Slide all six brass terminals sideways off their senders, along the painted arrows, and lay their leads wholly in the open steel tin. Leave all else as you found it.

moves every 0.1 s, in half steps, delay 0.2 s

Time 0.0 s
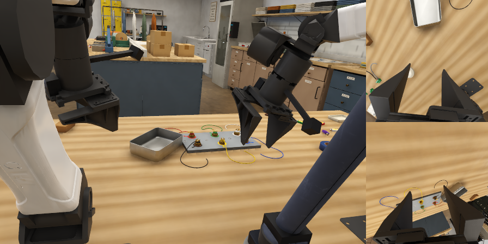C520 R547556379466592517410473464075 L465545373503597523563517424075

hold
R502500505500496500500 L498500499499504502500
R507502511503490499491 L496500500497512503500
R515504527505478498500 L491500501492526505500
R522506545510466495492 L486500503488542510500
R530506561514454497500 L481498506485558518500
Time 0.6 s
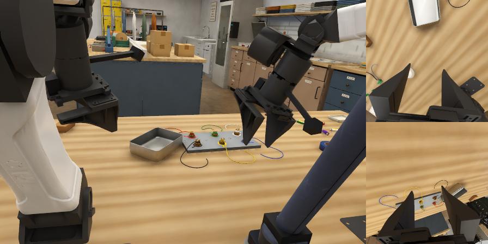C520 R547556380466592517412474461066 L465546373502598522559516421075

R533506570516444497492 L478498507483568521500
R537506576518440498500 L474498507484574524500
R539508579519438501491 L472500506486574527500
R540508579520438503500 L471500508489576530500
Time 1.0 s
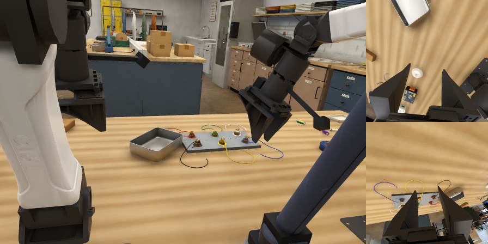C520 R553558390464592514425480437050 L462545374498599513527513405075

R540508581519436505492 L473498509492576531500
R539508583519436505500 L472498511497578531500
R540508581519438507495 L472498511499576530500
R535514577516444508500 L474498513504574529500
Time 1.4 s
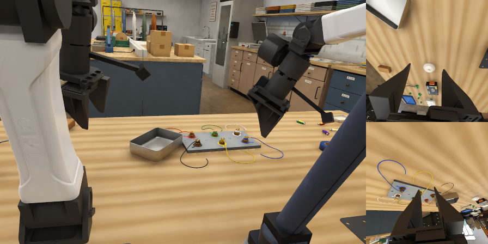C520 R560559403458590510454488412033 L457545375486599510481507402075

R524522573512454509500 L475498514506568528500
R510526564506468507500 L479498511508556524500
R501526549503482503500 L485498507506542517500
R495524536 L490498503505526510500
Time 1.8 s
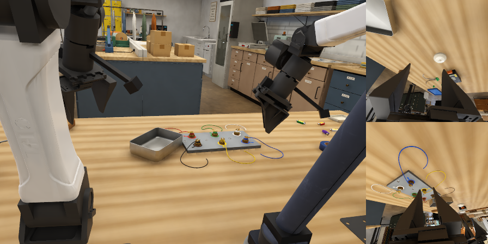C520 R565562416452588504485496401028 L453545377476595520441502419075

R491522529
R488520525
R489518524
R493512519
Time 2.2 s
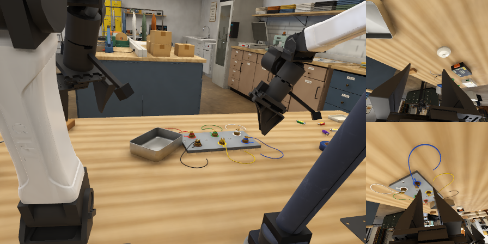C520 R565566422452588502490496401028 L451545378474593526430501429075

hold
hold
hold
hold
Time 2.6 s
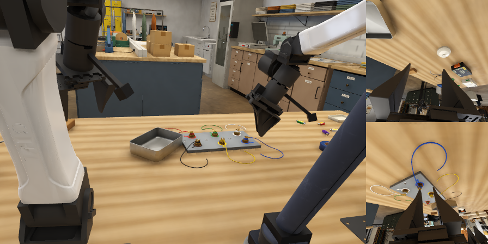C520 R564568424452588502490496401028 L451545378474593526430501429075

R495508509
R491516512499502502500
R489520517
R486520520497504501500
R485520522
R486522525
